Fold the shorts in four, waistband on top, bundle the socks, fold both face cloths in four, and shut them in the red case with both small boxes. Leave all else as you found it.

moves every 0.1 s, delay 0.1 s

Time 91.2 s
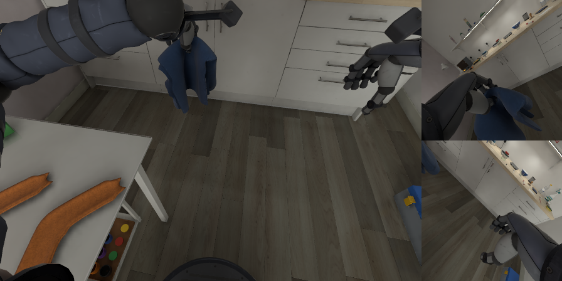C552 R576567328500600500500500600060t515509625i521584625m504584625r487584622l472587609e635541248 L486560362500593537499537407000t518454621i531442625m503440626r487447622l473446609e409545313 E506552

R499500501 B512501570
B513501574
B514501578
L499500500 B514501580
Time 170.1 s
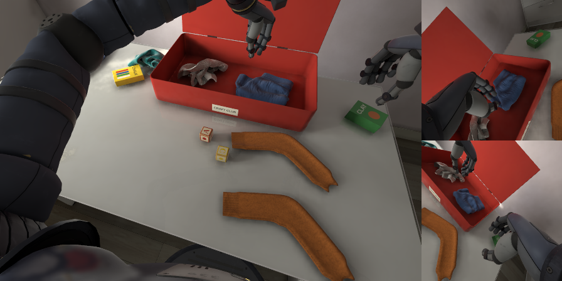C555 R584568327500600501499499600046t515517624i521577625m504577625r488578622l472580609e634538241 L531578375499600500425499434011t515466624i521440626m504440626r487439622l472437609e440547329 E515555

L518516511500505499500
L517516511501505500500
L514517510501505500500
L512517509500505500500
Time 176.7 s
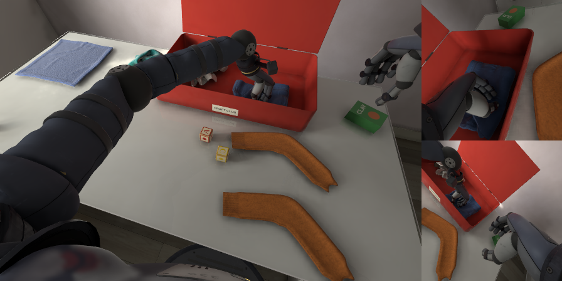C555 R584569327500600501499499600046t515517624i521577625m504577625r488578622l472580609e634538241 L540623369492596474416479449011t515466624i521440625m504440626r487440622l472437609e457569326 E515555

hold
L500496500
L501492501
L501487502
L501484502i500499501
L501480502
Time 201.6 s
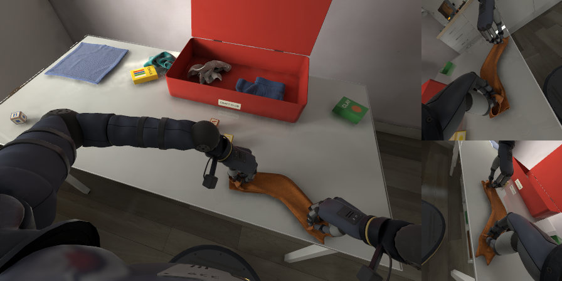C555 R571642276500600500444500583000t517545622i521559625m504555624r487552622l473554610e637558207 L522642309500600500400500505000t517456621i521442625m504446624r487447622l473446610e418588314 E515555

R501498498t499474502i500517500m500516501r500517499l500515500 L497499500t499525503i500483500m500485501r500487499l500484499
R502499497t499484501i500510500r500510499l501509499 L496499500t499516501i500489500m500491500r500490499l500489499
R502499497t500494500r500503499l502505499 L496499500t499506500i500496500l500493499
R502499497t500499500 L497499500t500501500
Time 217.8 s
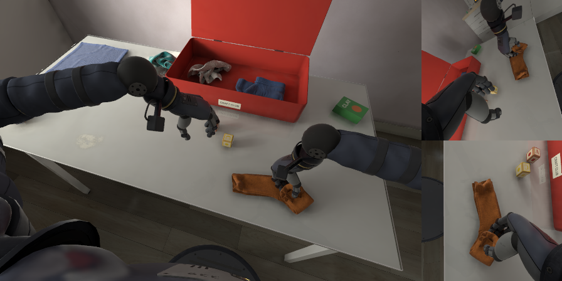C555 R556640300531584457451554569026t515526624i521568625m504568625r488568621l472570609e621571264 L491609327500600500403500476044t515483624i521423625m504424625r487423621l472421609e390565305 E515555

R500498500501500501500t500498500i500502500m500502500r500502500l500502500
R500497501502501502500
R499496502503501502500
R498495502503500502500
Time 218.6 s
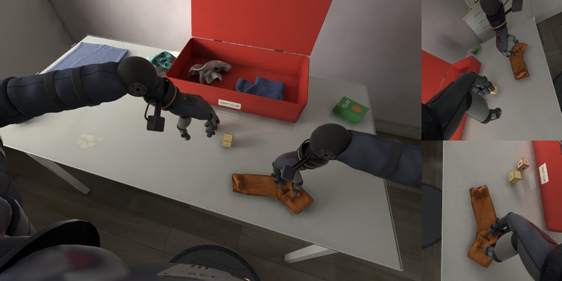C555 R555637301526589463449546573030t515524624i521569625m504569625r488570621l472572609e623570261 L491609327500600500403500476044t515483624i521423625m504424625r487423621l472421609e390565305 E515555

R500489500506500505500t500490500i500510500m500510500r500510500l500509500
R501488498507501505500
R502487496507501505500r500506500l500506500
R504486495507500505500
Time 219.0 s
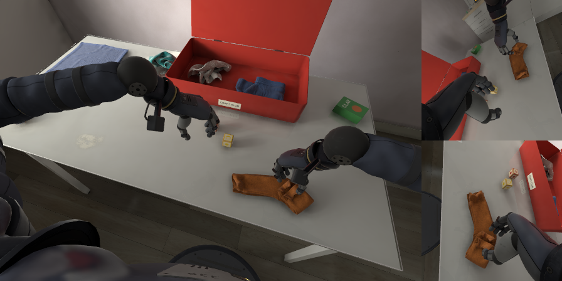C555 R555632301519594473446533578048t515516624i521578625m504579625r488579622l472580609e627568255 L491609327500600500403500476044t515483624i521423625m504424625r487423621l472421609e390565305 E515555

R505488494507499505500
R505489493507500505500t500497500i500503500m500503500r500503500l500503500
R506492491507500505500
R507496489506500505500
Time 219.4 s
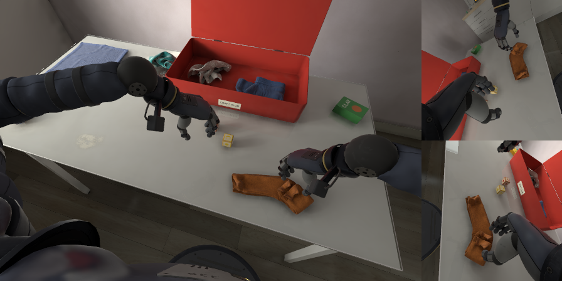C555 R557627299512598483444521580052t515513624i521581625m504581625r487581622l472584609e631566246 L491609327500600500403500476044t515483624i521423625m504424625r487423621l472421609e390565305 E515555

R508498487506500505500r500501500
R510500484507500505500
R511501483507500504500
R511502483505500504500
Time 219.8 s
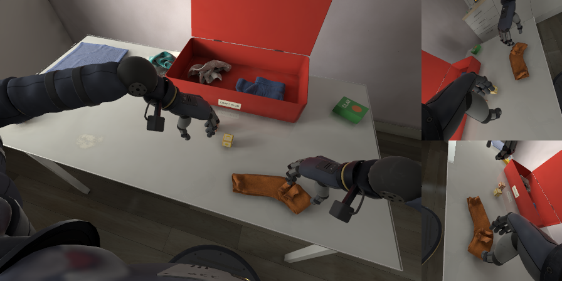C555 R560626294505600493443509582055t514512624i521582625m504582625r487583622l472585609e635564232 L491609327500600500403500476044t515483624i521423625m504424625r487423621l472421609e390565305 E515555

R510502485504500503500
R510502487503500503500
R507502489503500502500
R505502492502500501500
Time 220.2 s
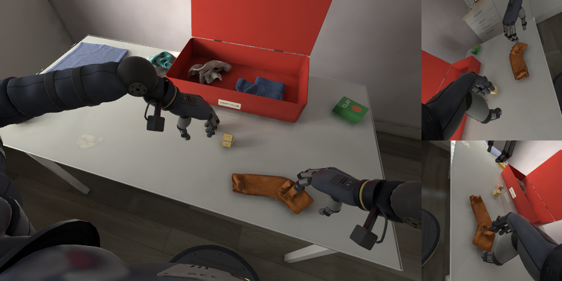C555 R565627288500600499443501582055t514512624i521582625m504582625r487583622l472585609e637560219 L491609327500600500403500476044t515483624i521423625m504424625r487423621l472421609e390565305 E515555

hold
R501500499
hold
hold
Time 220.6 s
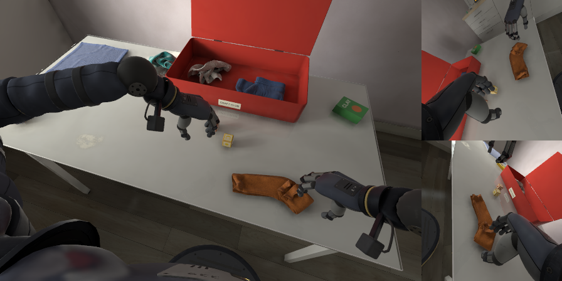C555 R565627286500600500443500582055t514512624i521582625m504582625r487583622l472585609e637559215 L491609327500600500403500476044t515483624i521423625m504424625r487423621l472421609e390565305 E515555

R499501502501500501500t501505500i500496500m500496500r500496500l500496500
R499503503501501501500i500495500m500495500r500495500l500495500
R500506505501501501500t500505500i500495500m500495500r500495500l500495500
R500507506502501501500t500502500i500499500m500499500r500496500l500497500
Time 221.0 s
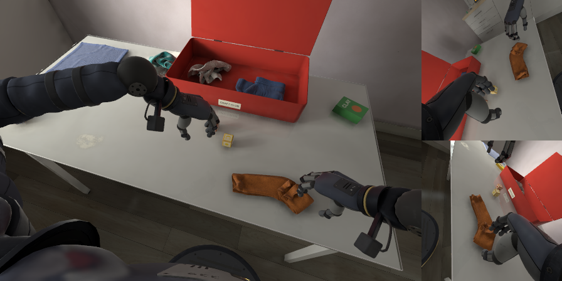C555 R565628287499600501443498582047t515516624i521578625m504578625r487579622l472580609e637559215 L491609327500600500403500476044t515483624i521423625m504424625r487423621l472421609e390565305 E515555

R499509507503501502500t500509499i500495499m500498499r500498500l500498500
R499511507503501502500t500502500i500498500m500499500
R499514507504501503500t501509498i500494499m500496499
R499516505504502503500t500497500i500501500m500499500
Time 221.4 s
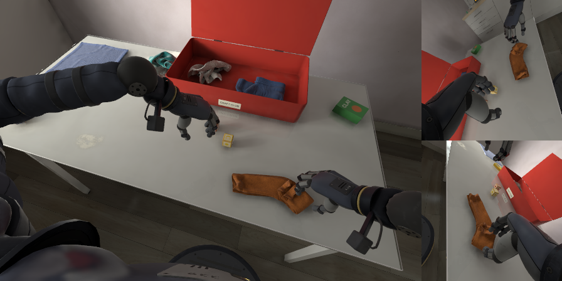C555 R565632291496600505444494583039t515521624i521574625m504576625r487576622l473578609e637562217 L491609327500600500403500476044t515483624i521423625m504424625r487423621l472421609e390565305 E515555

R500516502503501502500
R500514500
R500512500
R500510500
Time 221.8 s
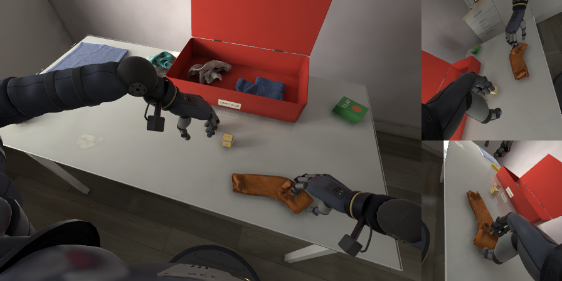C555 R565639292494599509445489583041t515519624i521575625m504575625r487576622l473578609e637565217 L491609327500600500403500476044t515483624i521423625m504424625r487423621l472421609e390565305 E515555

R500507500
R500505500
R500503500
hold
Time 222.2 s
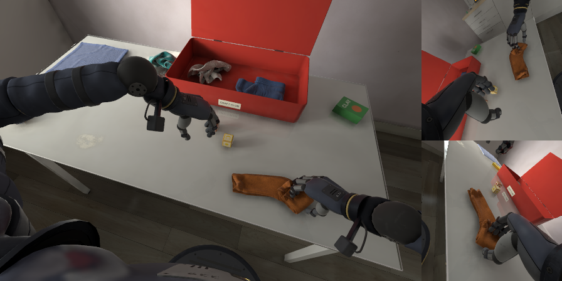C555 R565642292494599509445489583041t515519624i521575625m504575625r487576622l473578609e636566218 L491609327500600500403500476044t515483624i521423625m504424625r487423621l472421609e390565305 E515555

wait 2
R500500500
R500501500
R500502500
R500503500
R500503500
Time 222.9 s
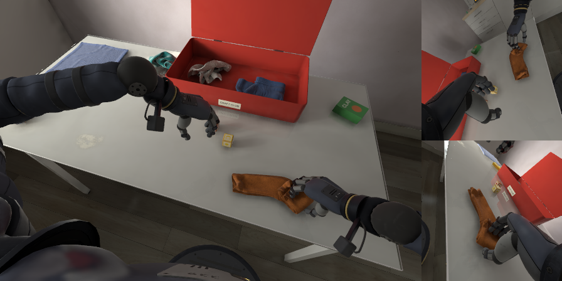C555 R565642292494599509445489583041t515519624i521575625m504575625r487576622l473578609e636567218 L491609327500600500403500476044t515483624i521423625m504424625r487423621l472421609e390565305 E515555

R500503500
R500502501
R500503501
R500503500m500501501
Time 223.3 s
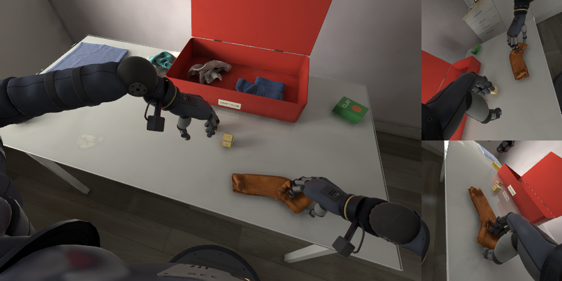C555 R565643292494599509445489583041t515519624i521575625m504575625r487576622l473578609e636567218 L491609327500600500403500476044t515483624i521423625m504424625r487423621l472421609e390565305 E515555

R499503500
R500503500
Ri500500501
R500502500t500501500m500500501r500494500l500494500
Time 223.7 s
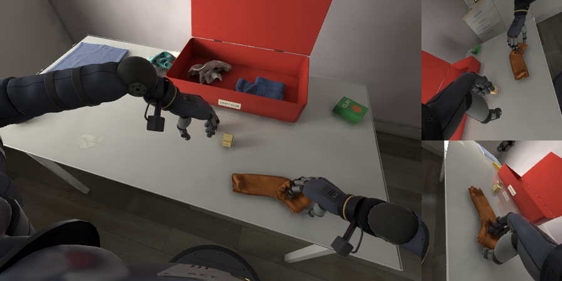C555 R564644292494599509445489583041t515519624i521575625m504575625r487576622l473578609e636568219 L491609327500600500403500476044t515483624i521423625m504424625r487423621l472421609e390565305 E515555

Rt501509499i500496500m500498500
R499503501t500504501i500496500m500496501r500496500l500497500
Rt500502500i500496499m500499500r500496500l500496500
R500502501t500509498i500492498m500496499r500496500l500495500
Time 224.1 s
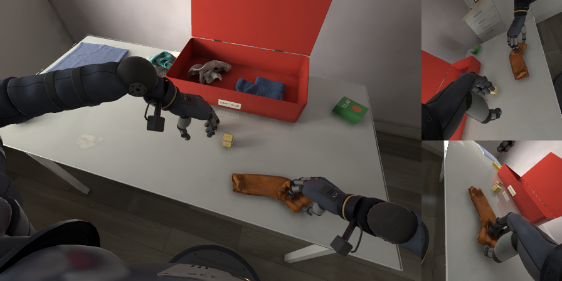C555 R564644293494599510445489583033t516524624i521572626m504572625r488571622l473573609e636568219 L491609327500600500403500476044t515483624i521423625m504424625r487423621l472421609e390565305 E515555

R500502500t501519495i500488498m500494499r500495500l500495500
R499503500t501520495i500488498m500494499
R499502501i500491498m500495499r500497500l500497500
R500502501t501508498i500493499m500495500r500496500l500496500
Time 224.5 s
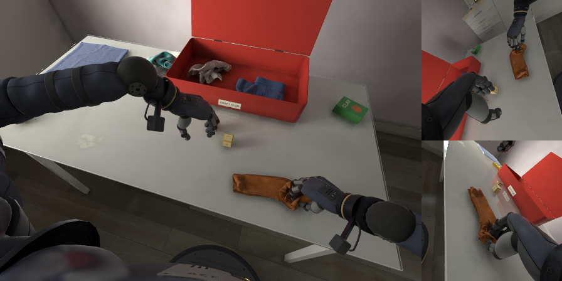C555 R564644293494599509445489583008t516541620i521560623m504566623r488565622l473568609e636568219 L491609327500600500403500476044t515483624i521423625m504424625r487423621l472421609e390565305 E515555

R500502501t501506498i500494499m500495500r500496500l500496500
Rt501507497i499493498m500495500r500496500l500496500
R499503501t501508497i499493498m500496500r500496500l500496500
Rt501509497i499492498
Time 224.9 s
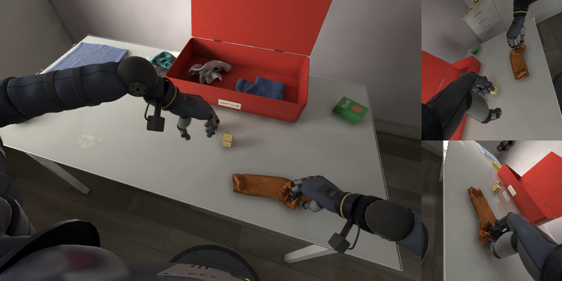C555 R564644294494599509445489583003t516542620i521559624m504561623r488561622l473563609e636569220 L491609327500600500403500476044t515483624i521423625m504424625r487423621l472421609e390565305 E515555

R499502501i500492498m500497500r500498500l500498500
Rt501511497i500491498m500497500r500498500l500498500
R499502501t501511496i500491497m500497500r500498500l500498500
R499503501t501512496i500490497m500496500r500497500l500497500
R499503502t501513495r500497500l500497500
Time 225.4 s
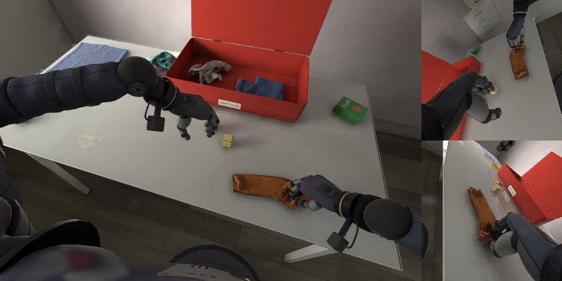C555 R563644294494599509445489583001t516542621i521558625m504558624r488557622l473559609e636569221 L491609327500600500403500476044t515483624i521423625m504424625r487423621l472421609e390565305 E515555

hold
Ri499489496m501496499r500498500l500498500
R501502500
Rt501514494
R500503500
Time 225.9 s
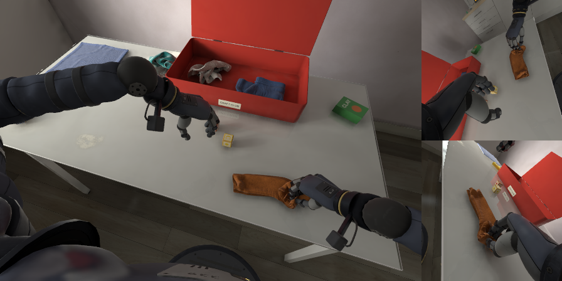C555 R563644295494599509445489583001t516542622i521557625m505557624r487554622l473555609e635570221 L491609327500600500403500476044t515483624i521423625m504424625r487423621l472421609e390565305 E515555

Rm500496498
hold
Rr500499500
Rm500496499
R500500500
R500498500
R499496501499499499500i499488496l500499500
R498493501499498498500t501515494
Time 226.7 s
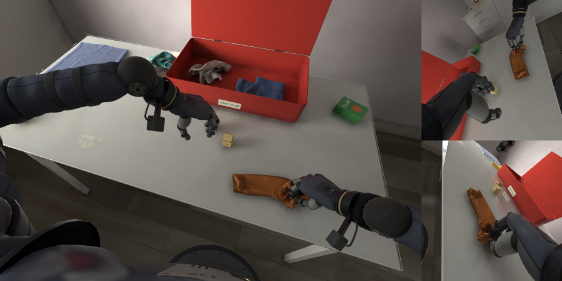C555 R563644295494599509445489583000t516542622i521557625m504557624r487553622l473555609e635569221 L491609327500600500403500476044t515483624i521423625m504424625r487423621l472421609e390565305 E515555

R497490501498498498500m500496498
R497488501498498497500m500495498r500499500
R496488502498497497500i499488495l500499500
R495490502498496496500
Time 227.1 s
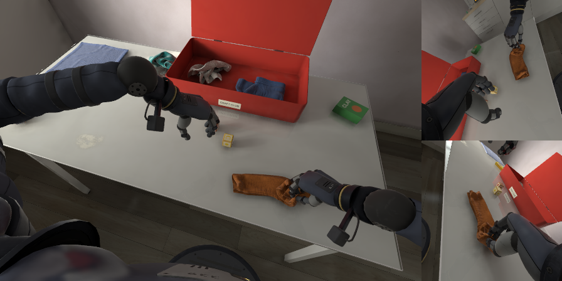C555 R562639295498600506442494581000t516542622i521557625m504556624r487552622l473554609e636568223 L491609327500600500403500476044t515483624i521423625m504424625r487423621l472421609e390565305 E515555

R495492502497495496500i499487495
R495493503497495496500t501516494
R495494503497495496500
R495495502497495496500
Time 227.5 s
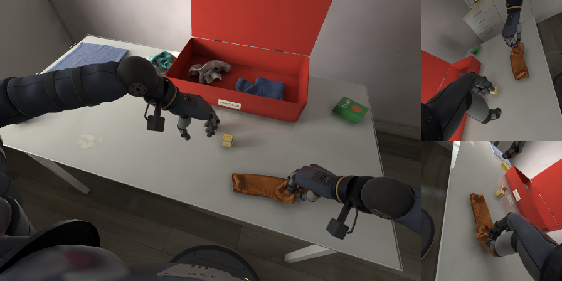C555 R560636296503600502437500577000t516542622i520557625m504556624r487552622l473553609e635568228 L491609327500600500403500476044t515483624i521423625m504424625r487423621l472421609e390565305 E515555

R495495502497495496500m500495498r500499500
R495496502497495496500i500486495l500499500
R494496502497495495500t502516493
R494496502497496495500m501495498
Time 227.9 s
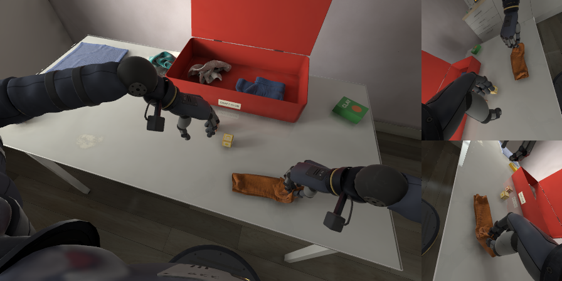C555 R558634297509600498431508572000t516542623i521557626m503556624r487551622l473553609e634568234 L491609327500600500403500476044t515483624i521423625m504424625r487423621l472421609e390565305 E515555

R495497502497496496500t501517493i499486495m501495498r500499500
R495497503497495496500
R495497502497495496500
R494497502497495496500i499486495m500495498l500499500
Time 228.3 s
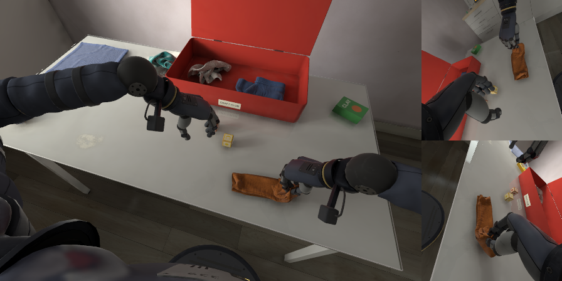C555 R556633297516599495427515567000t516542623i521557626m504555624r487550622l473553609e633568241 L491609327500600500403500476044t515483624i521423625m504424625r487423621l472421609e390565305 E515555

R494498502497495496500
R495498503497495495500
R495498503497496495500t501518492i500485494m501495498r500499500
R494498502498496496500
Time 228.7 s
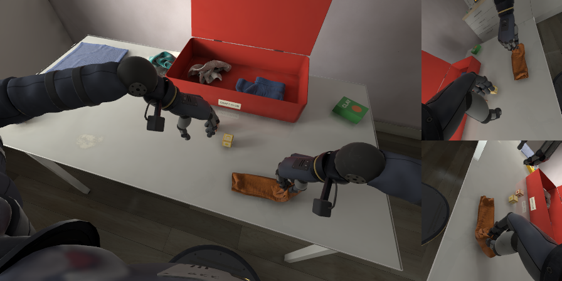C555 R554632298523597492424523561000t516542623i520557626m504554624r487550622l473552609e630568248 L491609327500600500403500476044t515483624i521423625m504424625r487423621l472421609e390565305 E515555

R494498502498495496500
R495499502497495496500
R495500502497495496500
R495500502497495496500
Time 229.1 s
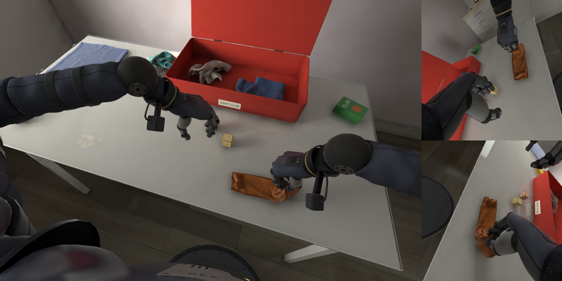C555 R552631299529595490422529555000t517542623i522556626m504555625r487549622l473552609e627568254 L491609327500600500403500476044t515483624i521423625m504424625r487423621l472421609e390565305 E515555

R495500502497496496500
R494500502497496496500e491495517
R494500502497495496500e491496516
R495500503497495495500
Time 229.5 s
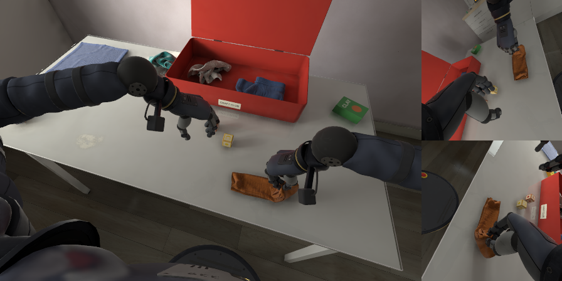C555 R550631300536593488420537548000t517542623i522556626m504555625r487549622l473552609e624567261 L491609327500600500403500476044t515483624i521423625m504424625r487423621l472421609e390565305 E515555

R495501501497495496500
R495500502498495496500
R495500502498496496500
R494500502497496496500
